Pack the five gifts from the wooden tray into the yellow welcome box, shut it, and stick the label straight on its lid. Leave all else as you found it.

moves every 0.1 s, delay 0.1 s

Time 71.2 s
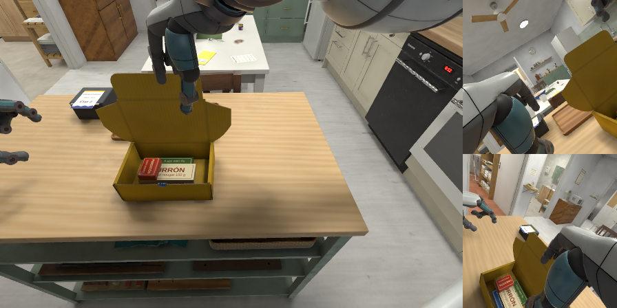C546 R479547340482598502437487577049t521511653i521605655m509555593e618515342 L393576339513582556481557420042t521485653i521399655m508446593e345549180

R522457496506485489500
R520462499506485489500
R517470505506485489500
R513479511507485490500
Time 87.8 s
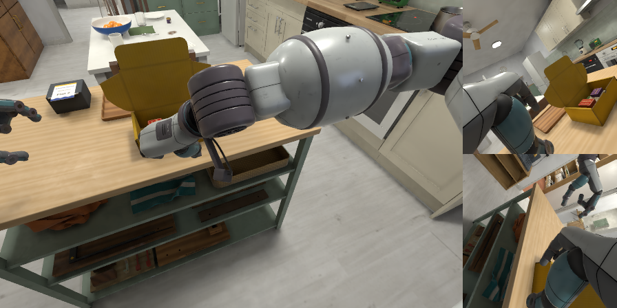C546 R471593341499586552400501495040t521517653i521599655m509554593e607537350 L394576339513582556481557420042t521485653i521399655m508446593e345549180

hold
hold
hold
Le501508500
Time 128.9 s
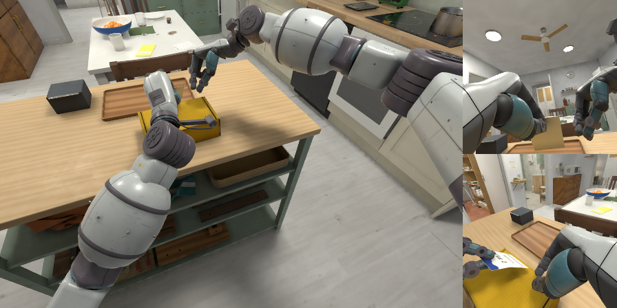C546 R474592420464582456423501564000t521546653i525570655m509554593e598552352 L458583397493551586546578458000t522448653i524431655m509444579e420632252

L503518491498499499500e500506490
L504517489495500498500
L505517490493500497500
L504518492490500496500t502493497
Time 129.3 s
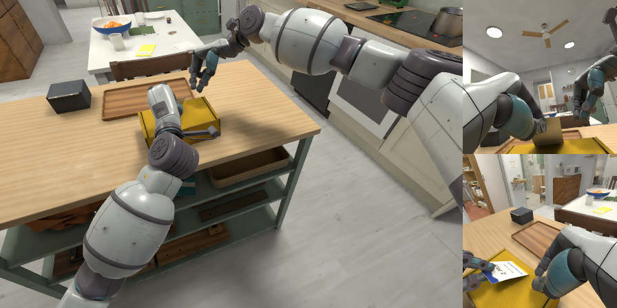C546 R474592420464582456423501564000t521546653i525570655m509554593e598552352 L459591394493554584548575456000t522448653i525432655m509444579e421634248

L504518495489500495500t502494498i501506498
L502514497490500495500t502493498i501507498
L500511498492500496500t502494498i501506497
Li501506498
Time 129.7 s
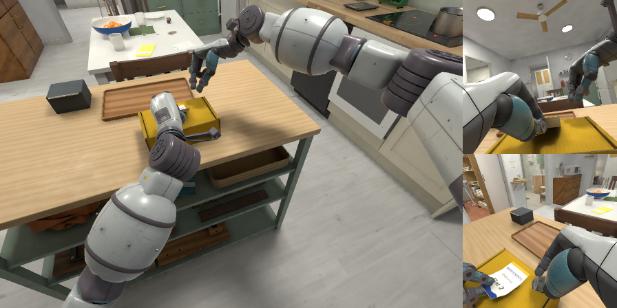C546 R474592420464582456423501564000t521546653i525570655m509554593e598552352 L461599391497565576553565446000t522448653i525432655m509444579e423635248

L499501500
hold
hold
hold
R491502495
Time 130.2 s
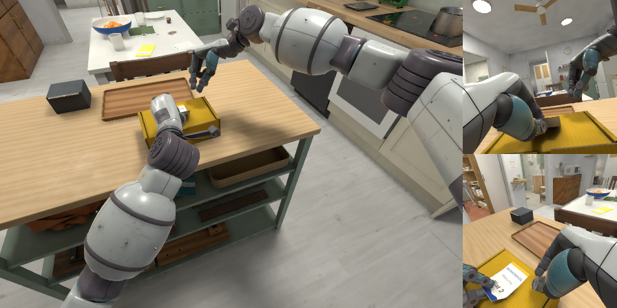C546 R474592420464582456423501564000t521546653i525570655m509554593e598552352 L461600390498568573554562444000t522448653i525432655m509444579e423635248

R481505490e492501503
R467509484e487500504
R459511481500499500500e480502506
R461517480e480508505
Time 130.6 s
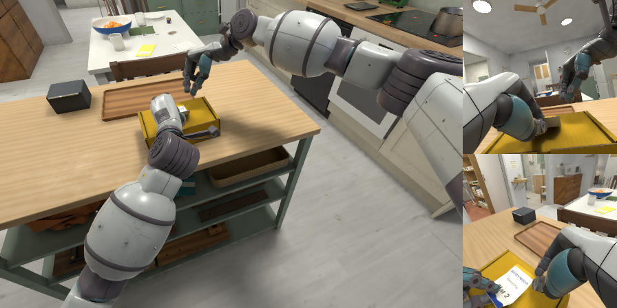C546 R467594416464582455423501564000t521546653i525570655m509554593e595552352 L461600391498568573554562444000t522448653i525432655m509444579e423635248

R470522484e485509503 Lt501493498i501507498
R484522492 L500500500t501491497i501508497
R494516498 Lt501493498i501507498
R500511500 Li501506498
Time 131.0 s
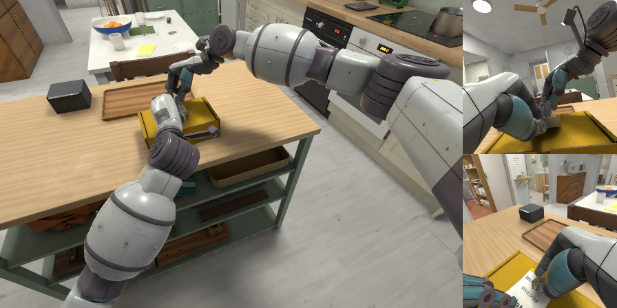C546 R454602409465582455422501563000t521546653i525570655m509554593e589556354 L461600391498568573554562444000t522448653i525432655m509444579e423635248

R501509500
Rt498499500
Ri499500500
Rt497499500
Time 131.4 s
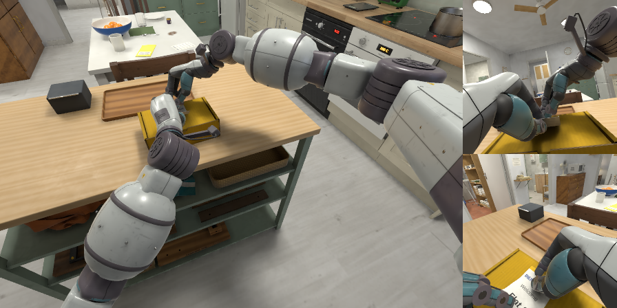C546 R454604410464582455423501563000t524546653i525570655m509554593e588557354 L461600391498568573554562444000t522448653i525431655m509444579e423635248

Rt496499500
R500507499 L500501501498500499500t501495499i500505499e495496504
R500502499t496499500 L497499504493500497500t500498500i500502500e487486514
R502498498i500501500 L495497506488500495500t500501500i500500499e482477524
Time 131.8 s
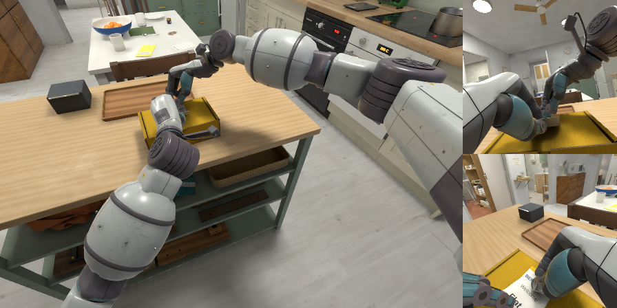C546 R454603410464582455423501563000t523546653i524570655m509554593e588557354 L461600391498568573554562444000t521447653i525431655m509444579e422635249

R513497491t496498500i500501499 L494497508486500494500i500499500e485477526
R523498484 L495498508487500494500t500501500e487478524
R520500486t499499500 L497496507491500496500t500501500i500499500e487480519
R508503494t501500500i500500501 L498495505494500498500t501503499i500497499e488483514
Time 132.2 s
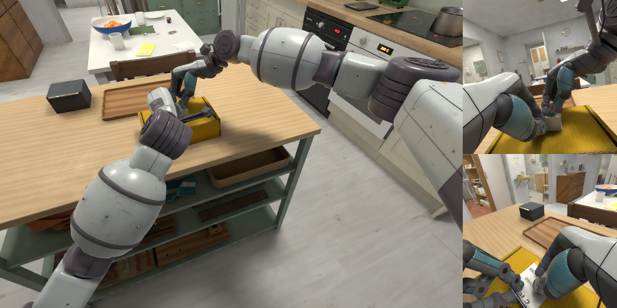C546 R459603406464582455423501563000t519545653i524571654m509554593e595556352 L459600393504580560559546434000t521449653i524430655m509444579e416626258

R500507499 Lt501509499i499494499m500501503e493491507
R498508501t502501500 Lt501511499i499494500m500500505
Rt501507498i500496498m500500498 L499498500t501509500i499497501m500501510
Rt500507498i501495498m500499496 L501495500t502506500m500500506
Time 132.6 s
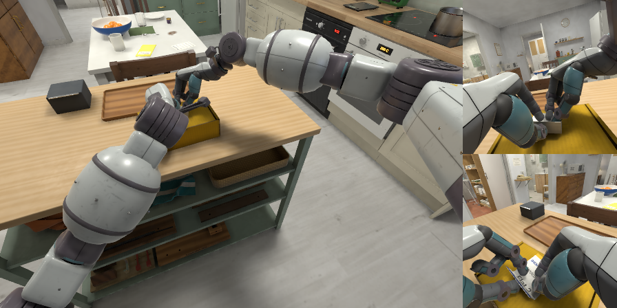C546 R461603405464582455423501563000t522545653i525570655m509554593e597556351 L458600394506583556560542432003t520458652i524425654m509445581e413621261

Rt499505499i501497499 L501494500m500499505
Rt497497501i499504501m500500502 L501493499t502500500m500500503
Rt496496501 L500493498t502497500m500500503
Rt495496501 L500492498t502495500m500500502
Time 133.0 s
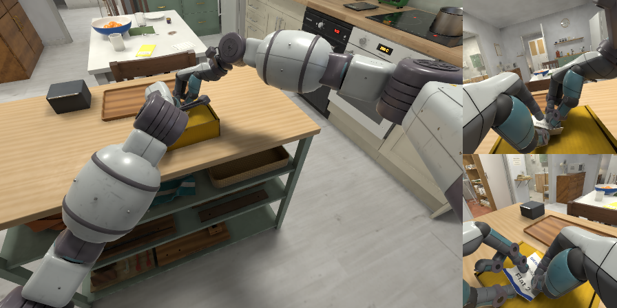C546 R461603405464582455423501563000t525549653i525568654m509553590e597556351 L458598394506583556560542432011t521466653i524424655m509445589e413621262

Rt494496501 L500492498t501494500m500500502
Rt493495501 L501491498t501493499m500501502
Rt492495501 L501490498t501492499
Rt491495501 L501488496t501492499
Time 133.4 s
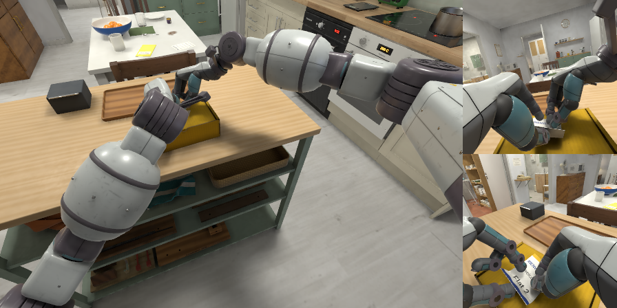C546 R461603405464582455423501563000t525548653i524571655m509554593e597556352 L459595393506583556560542432009t521464654i524424655m509445592e413620263

L503486492501500500500t501492498
Rt492493501 L505487489503500501500e496499499
L504492492e496499498
L501497497t500501500
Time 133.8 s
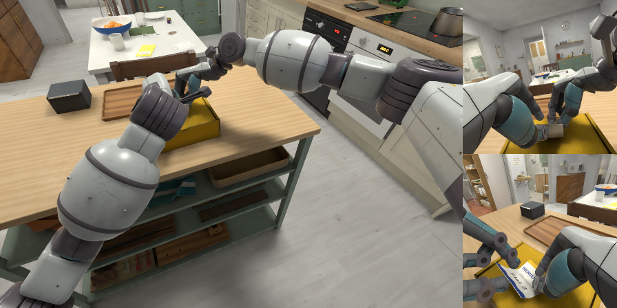C546 R461603405464582455423501563000t521547653i524571655m509554593e597556352 L460591391506582557560543432002t522457653i524424655m509446593e413620264

R500506500t495494501 Lt499503501
Rt495493501 Lt499504501
hold
Rt495493501 L500501501
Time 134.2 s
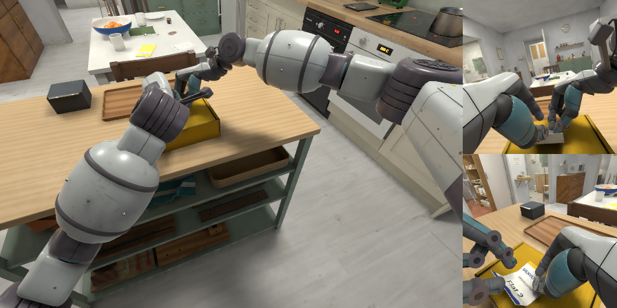C546 R461603405464582455423501563000t521547653i524571655m509554593e597556352 L460589389505581558559545433003t522458653i524424655m509446593e412620264

hold
L500502502
Rt496493501
hold
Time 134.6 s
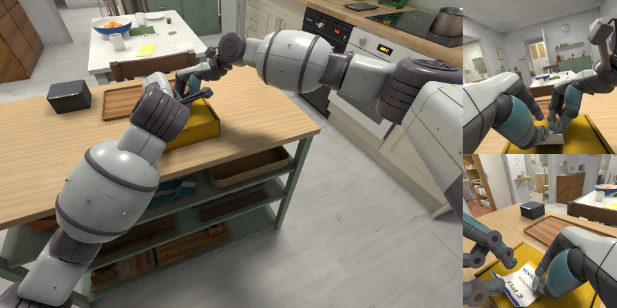C546 R461603405464582455423501563000t521547653i524571655m509554593e597556352 L460589390505581558559545433004t522459653i524424655m509446593e412620264

Rt496492501
hold
R500503500t496492502 L498498495t500503500i500497499
R499499500500501500500 L495494486t500506500i500494499
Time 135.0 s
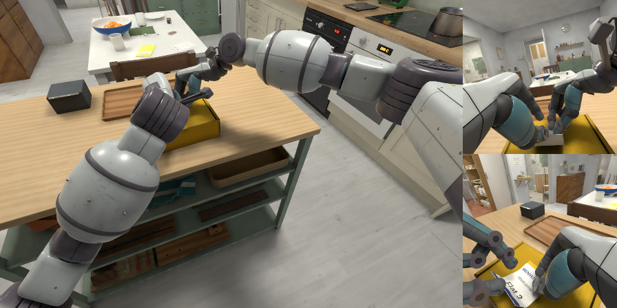C546 R461603405464582455423501563000t521546652i524571655m509554593e597557352 L460589390505581558559544433004t522459653i524424655m509446593e412620264

R499497500500502500500 L488490475t500509500i499491499
Rt497496501 L479485464t500511500i499489500e478501480
R499499496t499499500 L471483459t500511500i498489500e471499475
R499499490t500502500 L463483461t500511500i498489500e467496473
